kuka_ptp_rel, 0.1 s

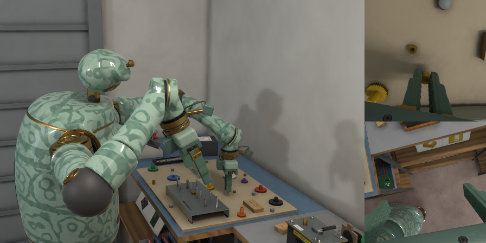R joints 112 75 -61 131 146 -122 81, 399 -293 316, 39 14 -91, 34 -94 0, 110. L joints 108 41 -114 92 119 -83 78, 540 241 45, 0 0 -100, 9 -100 0, 12. Torso joints 269. Base. Camera 361 -1271 680, 0 97 -24, 100 0 0

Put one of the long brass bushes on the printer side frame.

L: PTP_REL {A1 1.89, A2 -0.24, A3 0.14, A4 1.45, A5 1.66, A6 -1.47, A7 1.85}
L: GRIP(0.0)
